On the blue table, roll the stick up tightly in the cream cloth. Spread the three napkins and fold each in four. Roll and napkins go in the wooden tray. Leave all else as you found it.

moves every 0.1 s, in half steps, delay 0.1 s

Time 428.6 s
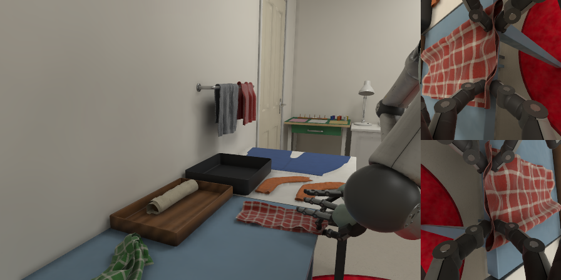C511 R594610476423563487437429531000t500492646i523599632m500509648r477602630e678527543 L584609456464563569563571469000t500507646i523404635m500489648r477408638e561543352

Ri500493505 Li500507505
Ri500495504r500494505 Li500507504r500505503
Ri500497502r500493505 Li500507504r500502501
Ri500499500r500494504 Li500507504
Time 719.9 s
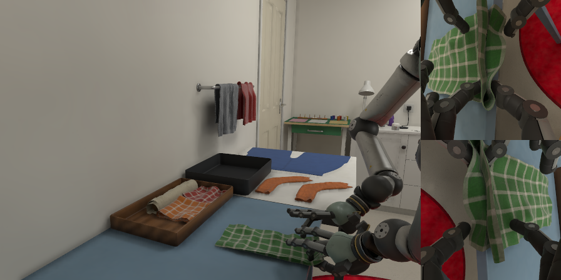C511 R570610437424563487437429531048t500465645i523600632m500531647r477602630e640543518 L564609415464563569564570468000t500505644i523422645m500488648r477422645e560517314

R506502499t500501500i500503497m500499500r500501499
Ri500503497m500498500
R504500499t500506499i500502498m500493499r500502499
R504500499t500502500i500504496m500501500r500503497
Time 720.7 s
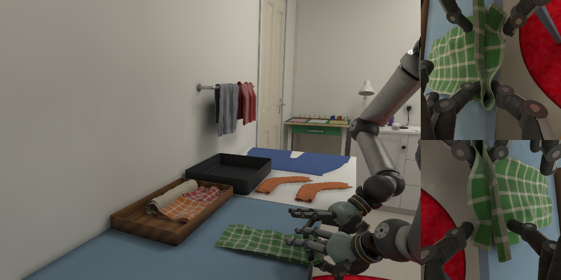C511 R571610436424563487436429531043t500468645i523598633m500529646r477602629e641544518 L564609415464563569564570468000t500505644i523422645m500488648r477422645e560517314

hold
R504504501t500498500m500502500
R506504499t500495500i500504496m500506500
R506506499t500491500m500509500
R506510499t500489500m500511500
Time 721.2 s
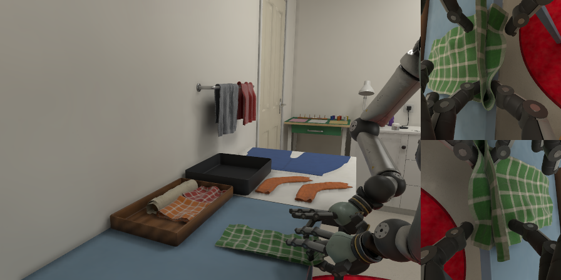C511 R571610436423563487437429531048t500466645i523598633m500532646r477602629e641544517 L564609415464563569564570468000t500505644i523422645m500488648r477422645e560517314

R508510498t500487500m500512500
R507508496t500487500i500504496m500512500e494500499
R504508499t500487500m500512500
R502506500m500509500
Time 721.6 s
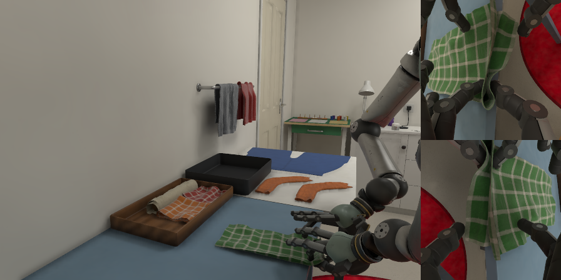C511 R572612436423563487437429531075t500453645i523598634m500546646r477602629e641545517 L564609415464563569563570468000t500505644i523422645m500488648r477422645e560517314

R504504501
R504504501i500504496
R502504502
R500504500
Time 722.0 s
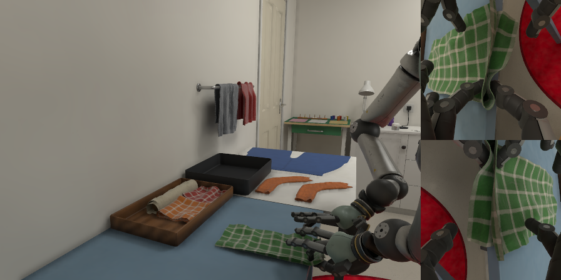C511 R572613436424563487437429531088t500446645i523597634m500553646r477602629e641545517 L564609415464563569563570468000t500505644i523422645m500488648r477422645e560517314

hold
hold
Ri500504497
R502504502
hold
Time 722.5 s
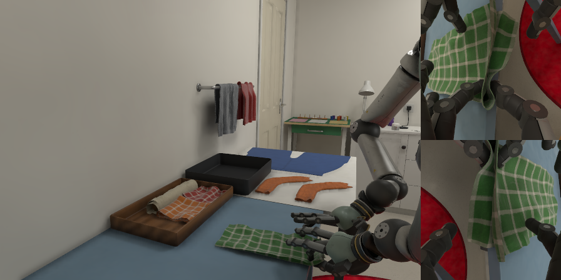C511 R572613436423563487437429531089t500446645i523598634m500553646r477602629e641545516 L564609415464563569563570468000t500505644i523422645m500488648r477422645e560517314

Ri500504496
hold
Ri500504497
hold
hold
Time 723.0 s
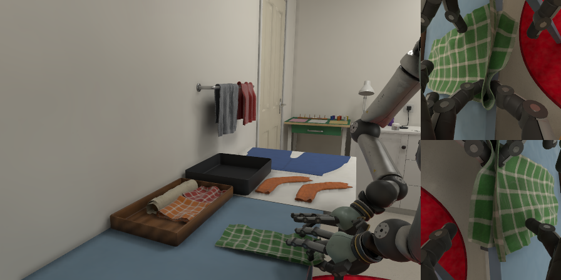C511 R572613436424563487437429531089t500446645i523601630m500553646r477602629e641545516 L564609415464563569564570468000t500505644i523422645m500488648r477422645e560517314

R497500503i500501499
R489500506
R484502510
R482502512
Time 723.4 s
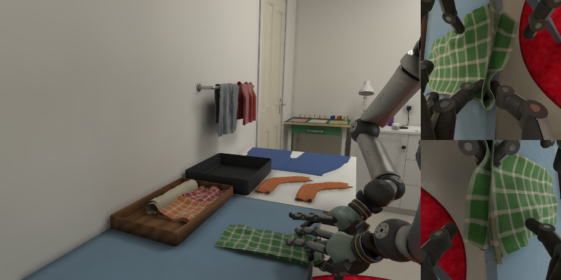C511 R570613437423563487437429531089t500446645i523602629m500553646r477602629e641544517 L564609415464563569564570468000t500505644i523422645m500488648r477422645e560517314

R484502510
R487502507
R493500506
hold
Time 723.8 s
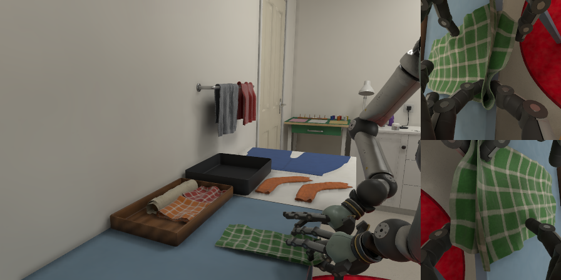C511 R567613439424563487436429531089t500446645i523602629m500553646r477602629e640543518 L564609415464563569563570468000t500505644i523422645m500488648r477422645e560517314

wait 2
R504500499t500503500m500496500
R505498497t500507500m500493500
R507498496t500510500m500490500
R510498498t500510500m500488500e494496501
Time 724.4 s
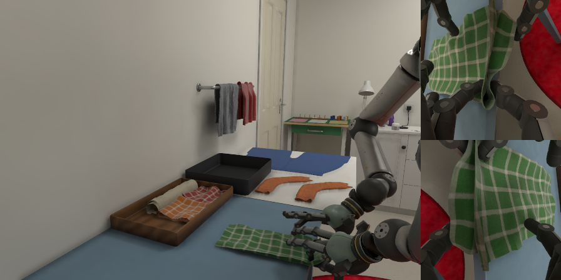C511 R567613438423563487437429532081t500449645i523602629m500548646r477602629e640544518 L564609415464563569564570468000t500505644i523422645m500488648r477422645e560517314

R510498498t500508500m500488500
R509498496t500506500m500488500
R509498496t500505500m500490500
R509498496t500506500m500495500
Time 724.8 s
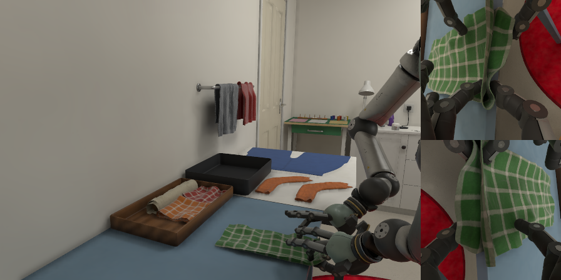C511 R569612437424563487436429531060t500458645i523602629m500535647r477602629e640543518 L564609415464563569564570468000t500505644i523422645m500488648r477422645e560517314

R507498496t500509500m500496500
R508498498t500501500
R508498498t500504499i500498502m500491498r500498502
R508498498t500502500i500500499m500499500r500501500
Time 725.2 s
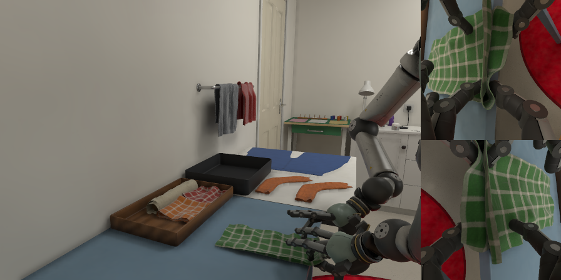C511 R570611437424563487437429531049t500463645i523602629m500530647r477602629e640544518 L564609415464563569564570468000t500505644i523422645m500488648r477422645e560517314

R507496496t500505500
R507496496t500502500m500498500
R508496498t500506499i500500499m500490498r500498502
R506498499t500502500i500504497m500502500r500500499
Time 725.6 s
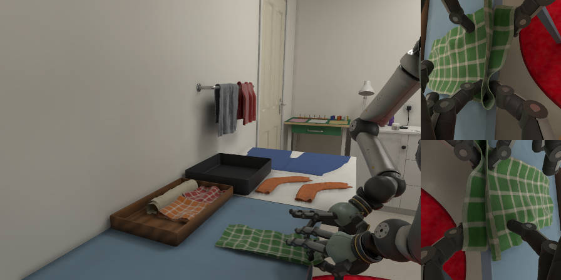C511 R571610436423563487437429531043t500466645i523599633m500527646r477602630e641544518 L564609415464563569564570468000t500505644i523422645m500488648r477422645e560517314

R506500499r500501499
R506498499i500506494
Ri500504496r500504496
R504500499r500503497
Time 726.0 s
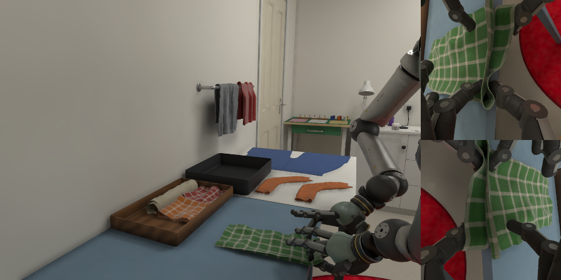C511 R572609436424563487437429531043t500468645i523600631m500529646r477600631e641544517 L564609415464563569564570468000t500505644i523422645m500488648r477422645e560517314

R504500499i500504496
R504498499i500504496r500502498
R504498499r500503497
R504498501
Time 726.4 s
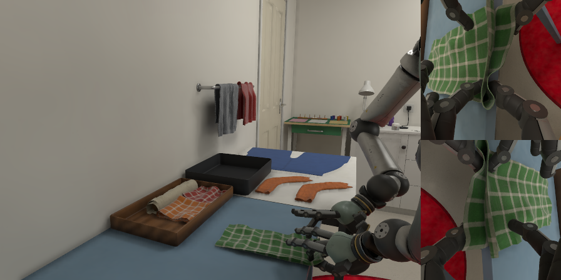C511 R572609435423563487437429531044t500468645i523600632m500530646r477600631e641544517 L564609415464563569564570468000t500505644i523422645m500488648r477422645e560517314

hold
hold
R502502500
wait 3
Rt500503500i500503497m500497500r500502498
R502500500t500505500m500496500
R504498499m500496500
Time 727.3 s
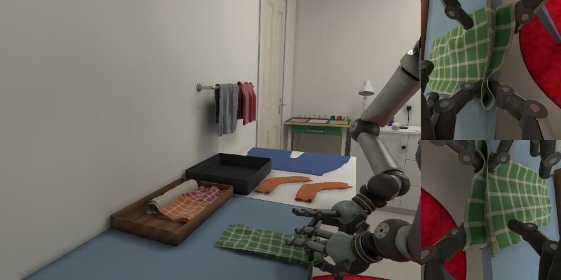C511 R573609435424563487437429531042t500469645i523599632m500529646r477600632e641544517 L564609415464563569564570468000t500505644i523422645m500488648r477422645e560517314

Rt500505500m500496500r500503497
R504500501t500505500m500496500
Rt500505500m500496500
R504500499t500505500m500496500
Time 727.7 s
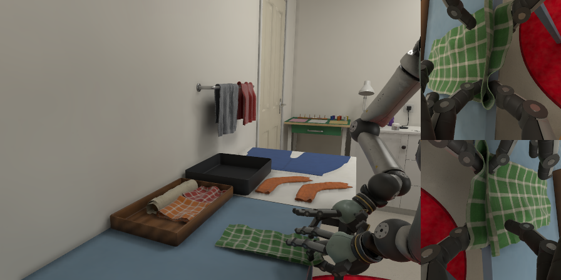C511 R573608435424563487436429531032t500475645i523599632m500524646r477599632e641544517 L564609415464563569564570468000t500505644i523422645m500488648r477422645e560517314

Rt500505500m500496500
Rt500505500m500496500
Rt500505500m500496500
Rt500504500m500496500
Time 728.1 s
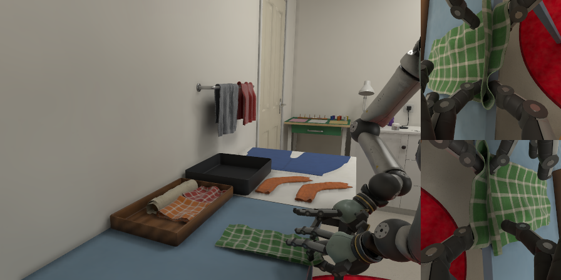C511 R573608435424563487436429531022t500480645i523599632m500520646r477599632e641545517 L564609415464563569564570468000t500505644i523422645m500488648r477422645e560517314

Rt500504500m500496500
Rt500504500m500496500
Rt500504500m500496500
Rt500504500m500496500
Rt500504500m500496500
R502502502t500504500m500496500
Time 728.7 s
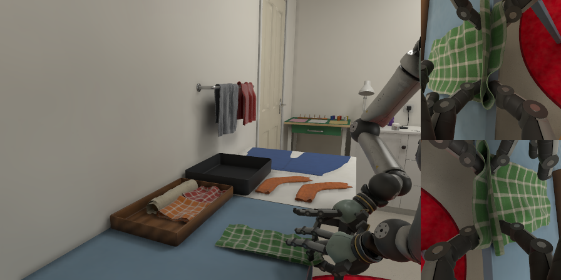C511 R573608435424563487437429531008t500487645i523599632m500513646r477599632e641545517 L564609415464563569564570468000t500505644i523422645m500488648r477422645e560517314

Rt500504500m500496500
R502504502t500504500m500496500
Rt500504500m500496500
R502504500t500504500m500496500
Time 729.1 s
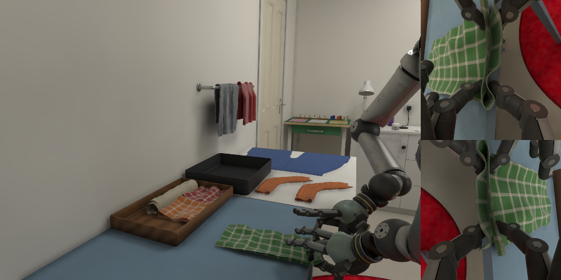C511 R573608435424563487437429531001t500491645i523599632m500509647r477599632e641545517 L564609415464563569564570468000t500505644i523422645m500488648r477422645e560517314

Rt500505500m500495500
Rt500505500m500494500
R502502502t500506499m500493499
Rt500505498i500503497m500493497
Rt500510495i500501499m500486493r500501499
Rt500514493i500498502m500480490r500498502
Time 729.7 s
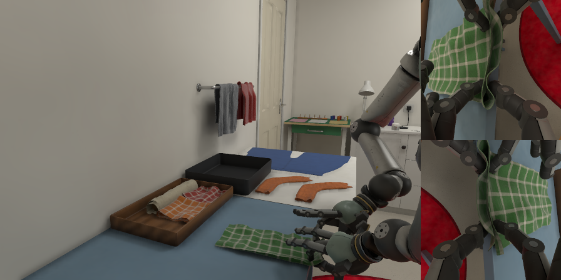C511 R573609435424563487437429531000t500492646i523597634m500509648r477598634e641545517 L564609415464563569563570468000t500505644i523422645m500488648r477422645e560517314

Rt500515493i500495504m500479490r500495504
Ri500494504r500494505
Ri500494504r500494504
R500500502i500495504r500495503 L502498502
R500488502i500493504r500497502 L500484502
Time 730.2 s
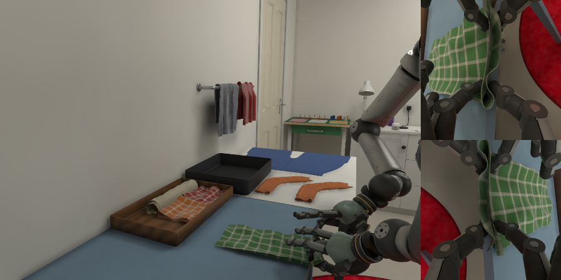C511 R573608435424563487437429531000t500492646i523591638m500509648r477589640e641545517 L564609415464563569564570468000t500505644i523422645m500488648r477422645e560517314

R498470502i500493504e488488511 L497468503
R491450506499500496500i500496502e482478522 L491448506498498498500
R484436510496500493500i500496502r500502498e485470534 L484434510496498493500
R476434513494500491500i500495502e491464543 L474430514496500489500
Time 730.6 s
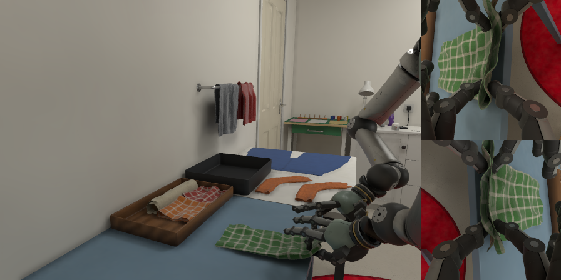C511 R571598436425565487434432532000t500492646i523584642m500509648r477586642e639541521 L561598416465565567565568468000t500505644i523422645m500488648r477422645e559509310

R471434516494500489500e500462547 L469432519496500489500
R471442516494500489500i500496502e517474539 L471442518496500489500
R474448514494500491500i500497501e538496523 L475452516496500491500
R476454513496498491500 L474456514496500491500
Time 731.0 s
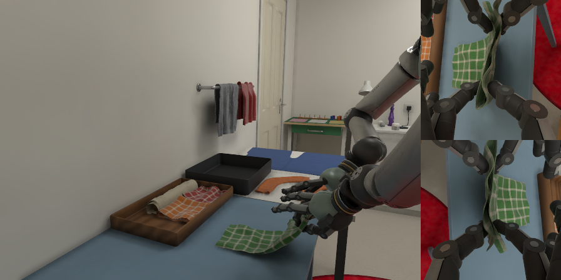C511 R564585439431570484430439536000t500492646i523579644m500509648r477584643e642536529 L555585419471570565571562466000t500505644i523422645m500488648r477422645e557498307

R478456513496498493500 L474456514496500493500
R479460515497500495500 L476458513496502493500
R476462513497500495500 L476460513496502493500
R476462513498498492500e501552428 L474458514497500495500
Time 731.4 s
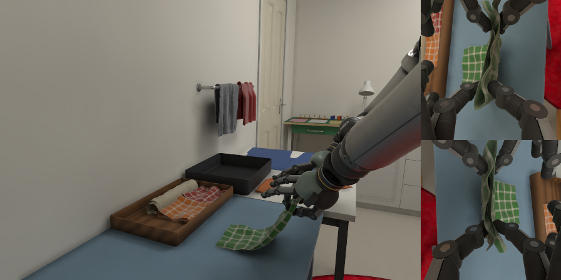C511 R558575442434573481427443537000t500492646i523578645m500509648r477583643e649543523 L549575422475573563574556463000t500505644i523422645m500488648r477422645e555490306

R476462513498498492500e475544419 L474458512497500495500
R475462516499500494500e445522434 L474460512497500495500
R472462514498500492500e414492463 L472458512496500493500
R468460513496500493500e391450507 L470456514496500493500
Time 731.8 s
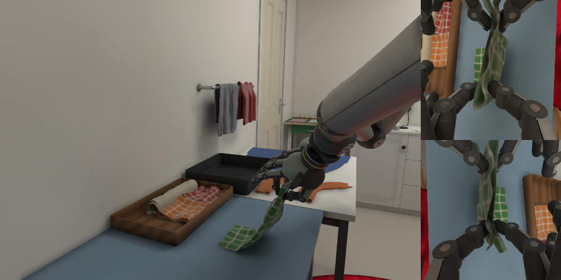C511 R552566445438576479424448538000t500492646i523578645m500509648r477583643e639547511 L543566424479576562577552462000t500505644i523422645m500488648r477422645e553485308

R464456514498500492500e380406552 L464454516494500493500
R459452519498500490500e389382564 L459450517494500493500
R453446520496500491500e408384550 L453442520496500493500
R453446518496500491500e429400531 L453444518496500493500
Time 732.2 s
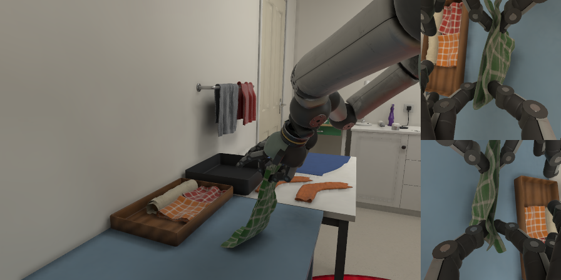C511 R543555448442579478421453539000t500492646i523578645m500509648r477583643e617526522 L533554428483579559579546461000t500505644i523422645m500488648r477422645e548480312

R452444516496500491500e441406523 L452444516496500493500
R450446515496498493500e451404521 L450446517496500493500
R448448515496498493500e459408519 L448448517496500493500
R446450515496500493500e464408514 L446450515496500493500e480468533
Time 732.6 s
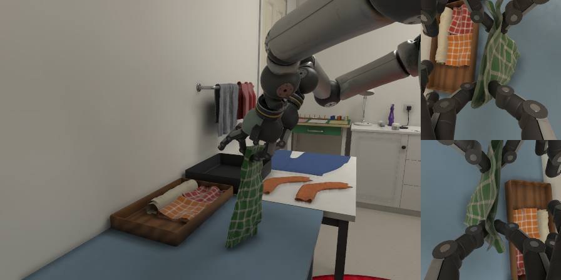C511 R531543452448582475418459540000t500492646i523578645m500509648r477583643e606506527 L521542431488581557582540460000t500505644i523422645m500488648r477422645e544474317

R444454514496500493500e466410505 L442454516496500493500
R442458514496500493500e471416500 L440460517497500495500
R436464518497500495500e473430489 L436466518497500495500
R433472520497500497500e473454477 L434472518497500495500
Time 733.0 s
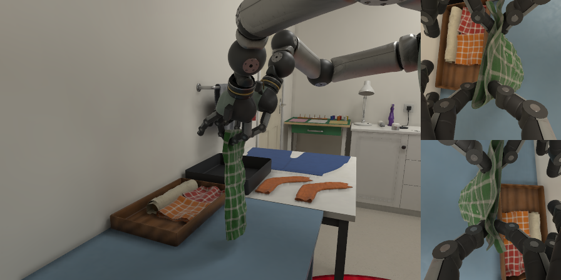C511 R517533455452584473416465541000t500492646i523578645m500509648r477583643e600488526 L507533435492583555584535459000t500505644i523422645m500488648r477422645e539469325

R433480520497500497500e473470471 L433478520
R433482520e473472467 L431484521498500498500
R437484520500500498500e472468463 L435486520
R441490519e473472461 L441488519
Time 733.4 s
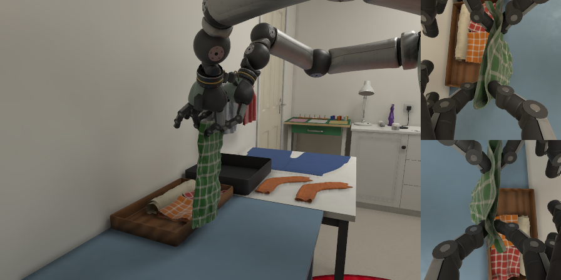C511 R501529459455585472415468542000t500492646i523578645m500509648r477583643e594481519 L492529439495584553585532458000t500505644i523422645m500488648r477422645e534466336

R448492515e476472462 L450492515498498500500
R458494513498502500500 L458494513
R468496513 L466496511500500500500
R475498509500500500500 L473496510
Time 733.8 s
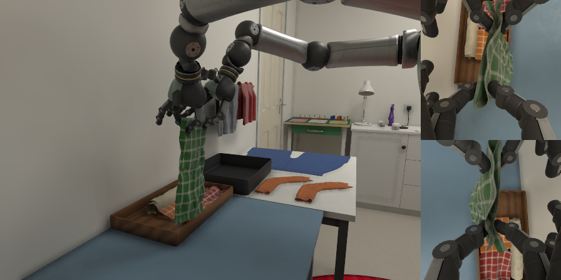C511 R491528462455585471415469542000t500492646i523578645m500509648r477583643e590477512 L481527442495585553585531458000t500505644i523422645m500488648r477422645e532464344

R481500508 L481500508500500500500
R489500504 L489502504
R497500503 L497502503
hold
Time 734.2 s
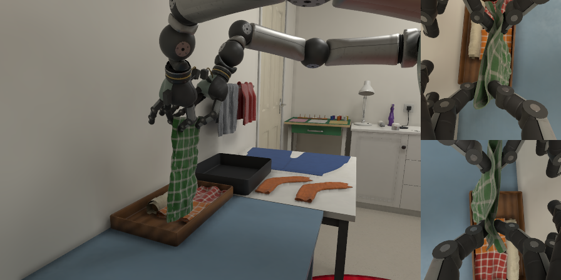C511 R487528463455585472415469542000t500492646i523578645m500509648r477583643e588475509 L477527443495585553585531458000t500505644i523422645m500488648r477422645e531464348

R504500501
hold
hold
L502500500
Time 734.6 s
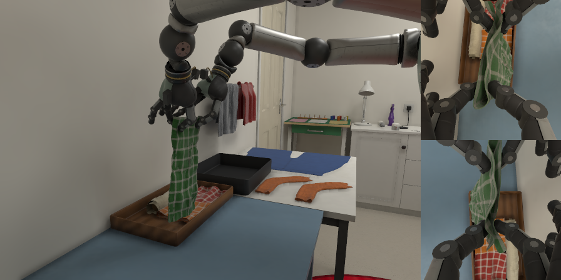C511 R487527463455585472415469542000t500492646i523578645m500509648r477583643e588475509 L477527443495585553585531458000t500505644i523422645m500488648r477422645e531464348

hold
R506500501
hold
hold
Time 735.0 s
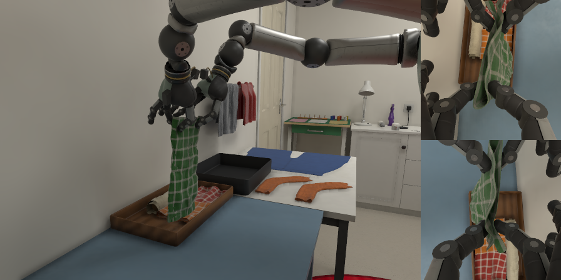C511 R487527463455585472415469542000t500492646i523578645m500509648r477583643e588475509 L477527443495585553585531458000t500505644i523422645m500488648r477422645e531464348

hold
L504500501500500498500
hold
hold
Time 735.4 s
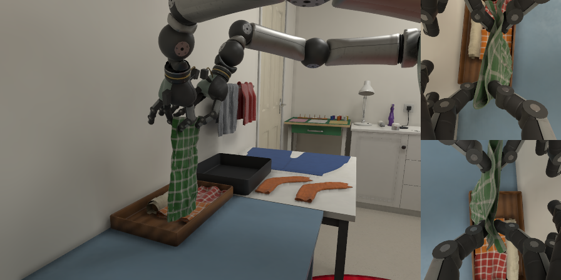C511 R487527463455585472415469542000t500492646i523578645m500509648r477583643e588475509 L477527443496585553585530458000t500505644i523422645m500488648r477422645e531464348

Re496500491 Le500500508
Re496504489 Le500504510
Re496504489 L504498501e500510510
R504498501e496504489 Le499512513
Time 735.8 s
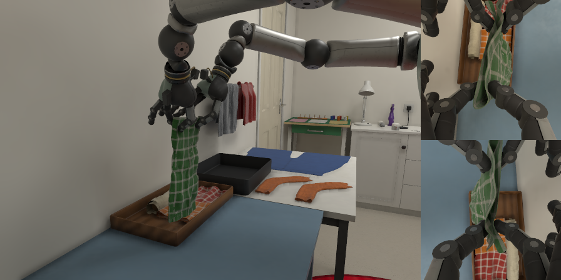C511 R487527463455585472415469542000t500492646i523578645m500509648r477583643e588477509 L477527443496585553585530458000t500505644i523422645m500488648r477422645e531465348

Re495506487 L502498502e499512513
Re495506487 Le501512512
Re495508485 Le501518514
Re495510485 Le501518514
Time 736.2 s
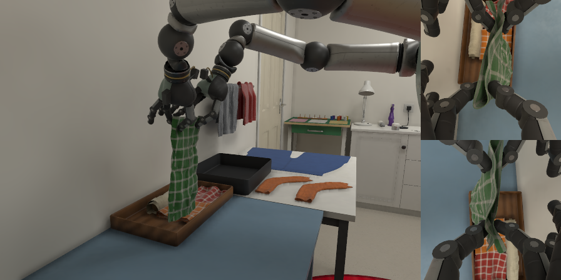C511 R487527463455585472415469542000t500492646i523578645m500509648r477583643e588479508 L477527443496585553585530458000t500505644i523422645m500488648r477422645e532469349

R504498501e494508483 Le501516514
Re496508482 Le501516514
Re496508480 Le501516516
Re495508478 Le502518518
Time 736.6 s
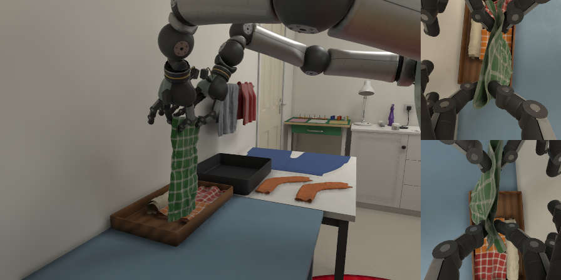C511 R487527463455585472415469542000t500492646i523578645m500509648r477583643e587482506 L477527443496585553585531458000t500505644i523422645m500488648r477422645e532473350

Re497510476 L504500501e502518518
Re497508476 Le504518518
Re497508474 Le504518520
Re498508472 Le505518522
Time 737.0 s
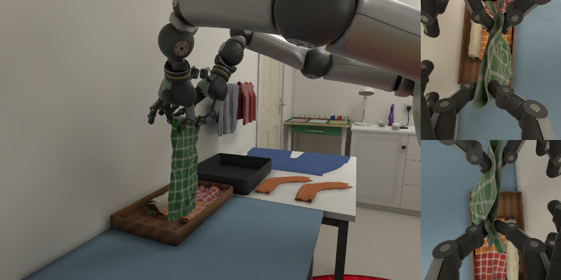C511 R487527463455585472415469542000t500492646i523578645m500509648r477583643e587485503 L477527443496585553585531458000t500505644i523422645m500488648r477422645e533478352

Re498508470 Le505518522
R506502501e498506470 Le505516522
Re498506472 Le504512520
R504502501500500500500e498502472 L504502501e504510520
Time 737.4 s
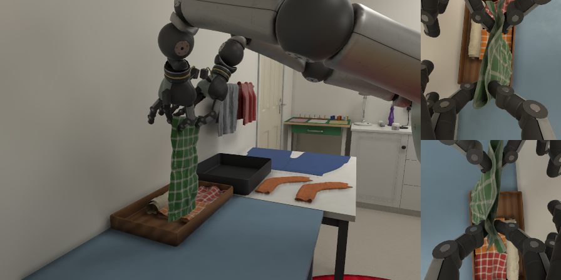C511 R487527463455585472415469542000t500492646i523578645m500509648r477583643e587488499 L477527443496585553585531458000t500505644i523422645m500488648r477422645e534481354

R504502501e498500472 Le502508518
Re499502476 Le502508518
hold
R506504501e498500482 L504502501e501502514
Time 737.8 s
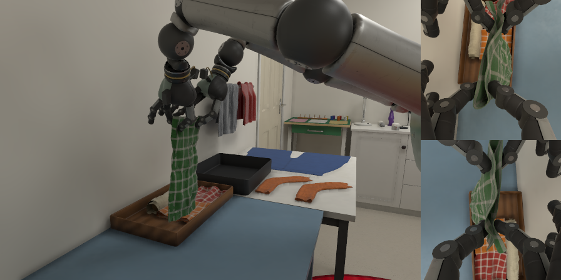C511 R487527463455585472415469542000t500492646i523578645m500509648r477583643e588489496 L477527443496585553585530458000t500505644i523422645m500488648r477422645e535483356

Re498500482 Le501502512
hold
hold
hold
hold
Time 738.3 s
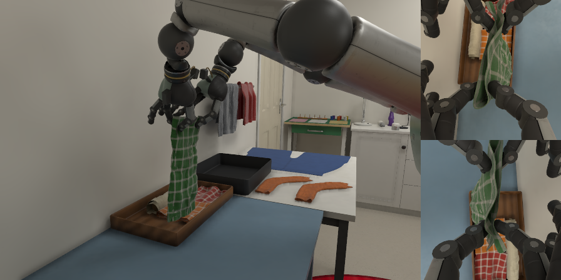C511 R487527463455585472415469542000t500492646i523578645m500509648r477583643e588489495 L477527443496585553585531458000t500505644i523422645m500488648r477422645e535484356

hold
R503502505 L501502504
R500504508 L498504509
R498506511 L494508511e503490522
R497508515e499488476 L490510512500500502500e501486524
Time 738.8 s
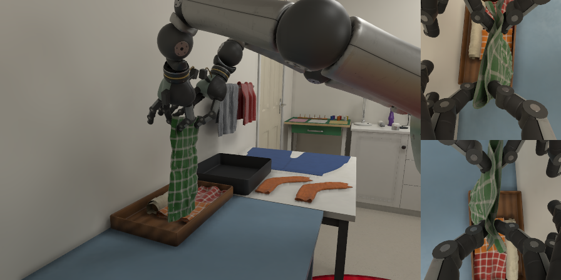C511 R486527464455585472415469542000t500492646i523578645m500509648r477583643e587489493 L476528444496585553585530458000t500505644i523422645m500488648r477422645e535483358

R495510515e499490474 L490510512
R496512511e497496474 L492516512
R497518507e497504486 L496520509
R499522506e495508495 L497520507
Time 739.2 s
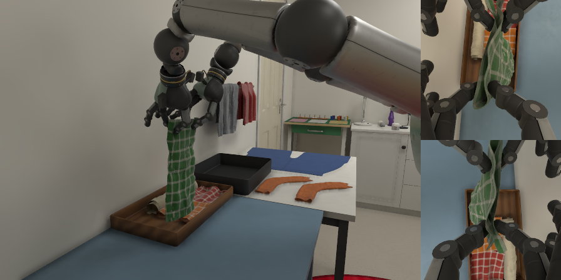C511 R483529467455585471415469542000t500492646i523578645m500509648r477583643e587488490 L473530447495585553585531458000t500505644i523422645m500488648r477422645e535484361

R505524505e498512509 L501520504
R511524502e500512520 L506522501
R514524499e503512526 L510522498
R516522497e503512526 L511520496
